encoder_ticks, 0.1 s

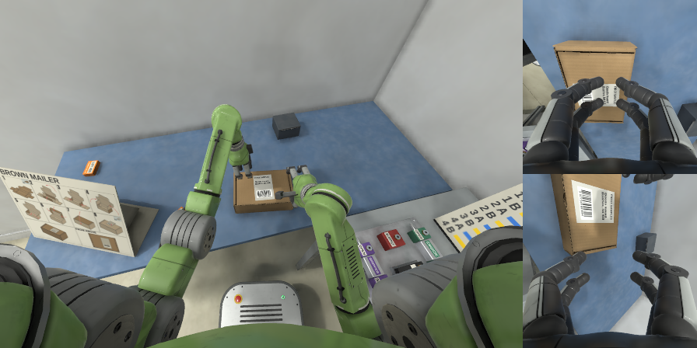R joints -15 -51 57 117 25 -98 36, 441 -127 207, 67 8 -74, 74 9 67, 66, tips 19 -41 147, 18 41 147, -18 40 147, -18 -41 146. L joints -15 1 65 46 63 -142 -105, 535 45 156, 0 -14 -99, 100 3 0, 16, tips 19 16 147, 18 -17 147, -18 -17 147, -18 18 147. Torso joints 740. Base. Head -2 56. Camera 103 -3 775, 56 -2 -83, -3 -100 0
1882,1469,2699,3379,2328,936,2459,66,19,-41,147,18,41,147,-18,40,147,-18,-41,146,1882,2059,2792,2572,2770,435,849,16,19,16,147,18,-17,147,-18,-17,147,-18,18,147,740,0,0,2048,2027,2686

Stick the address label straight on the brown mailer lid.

1883,1469,2699,3379,2329,936,2458,66,19,-41,147,18,41,147,-18,41,147,-18,-41,146,1827,2094,2756,2555,2715,458,873,3,19,9,144,18,-7,143,-18,-7,143,-18,9,144,740,0,0,2048,2026,2685
